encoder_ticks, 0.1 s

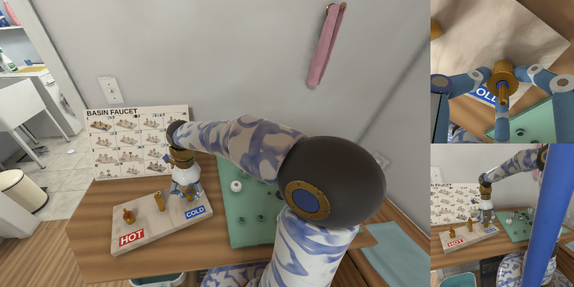R joints 25 6 58 111 -5 65 107, 379 182 73, 0 1 -100, 31 -95 -1, 30, tips 0 -23 146, 21 12 146, -20 11 146. Torso joints 374. Base. Camera 25 140 570, 77 -11 -62, -14 -99 0
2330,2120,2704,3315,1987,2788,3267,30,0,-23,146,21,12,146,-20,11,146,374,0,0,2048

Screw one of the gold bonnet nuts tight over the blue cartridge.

2311,2118,2683,3311,1987,2793,3402,16,0,-4,137,0,-1,134,1,0,135,374,0,0,2048
